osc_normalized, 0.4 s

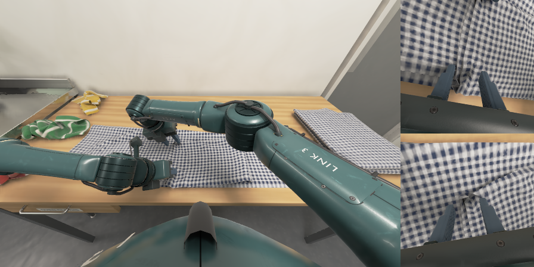R 508 116 866, 24 -28 -93, 0 -96 29, 40. L 364 112 864, 49 -25 -84, 0 -96 29, 40. Base. Head 0 43. Camera 112 0 1282, 73 0 -68, 0 -100 0

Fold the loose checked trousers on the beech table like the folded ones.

[-0.001, 0.007, 0.049, 0.000, 0.000, 0.000, 0.26, 0.002, 0.007, 0.050, 0.000, 0.000, 0.000, 0.27, 0.000, 0.000, 0.000, 0.000, 0.000]
